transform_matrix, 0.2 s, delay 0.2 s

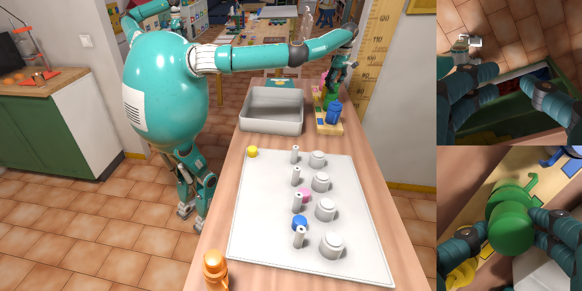R 529 -562 983, -2 0 -100, -96 27 2, 32, tips 0 -25 145, 12 24 147, -12 24 146. L 333 329 1097, -1 0 -100, 100 8 -1, 19, tips 0 19 145, 12 -17 147, -12 -17 147. Base. Camera -602 -912 1475, 55 57 -61, 69 -73 -6
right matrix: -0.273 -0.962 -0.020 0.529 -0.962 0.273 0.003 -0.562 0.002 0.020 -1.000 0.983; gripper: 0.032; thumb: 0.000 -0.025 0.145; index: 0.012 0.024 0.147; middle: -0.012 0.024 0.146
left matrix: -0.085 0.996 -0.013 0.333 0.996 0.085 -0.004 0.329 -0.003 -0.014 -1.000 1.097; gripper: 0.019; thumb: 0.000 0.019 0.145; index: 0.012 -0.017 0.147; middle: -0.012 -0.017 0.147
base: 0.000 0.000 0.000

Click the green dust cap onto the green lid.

right matrix: -0.273 -0.962 -0.019 0.529 -0.962 0.273 0.003 -0.562 0.002 0.019 -1.000 0.973; gripper: 0.017; thumb: 0.000 0.001 0.134; index: 0.012 0.002 0.138; middle: -0.012 0.002 0.139
left matrix: -0.085 0.996 -0.013 0.333 0.996 0.085 -0.004 0.329 -0.003 -0.013 -1.000 1.097; gripper: 0.018; middle: -0.012 -0.016 0.147
